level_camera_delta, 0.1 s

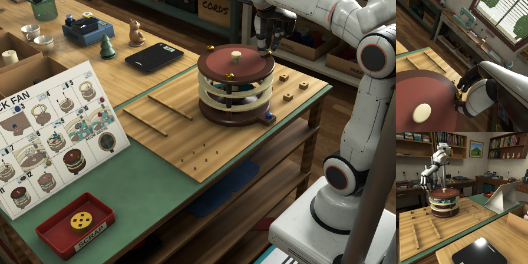R 214 659 1276, 0 100 1, 54 -1 84, 36, tips 21 38 176, 34 95 178, 9 95 178, -14 57 93, -30 55 85. Base. Camera 883, -2 62 78, 100 3 0

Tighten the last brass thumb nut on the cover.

R497474493500498500499t500500500i500501500m500500500r500500499l501500499 B500500500
